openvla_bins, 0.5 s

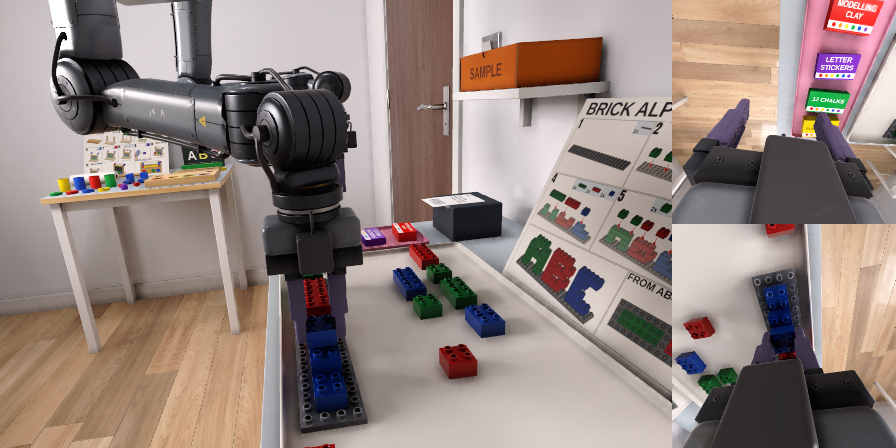R -17 109 456, 7 96 28, -99 11 -10, 30. L 7 -96 973, 7 96 28, 0 28 -96, 94. Base. Camera 1062, -7 -96 -28

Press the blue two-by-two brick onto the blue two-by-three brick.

127 136 131 128 128 128 44 128 128 128 128 128 128 255 128 128 128
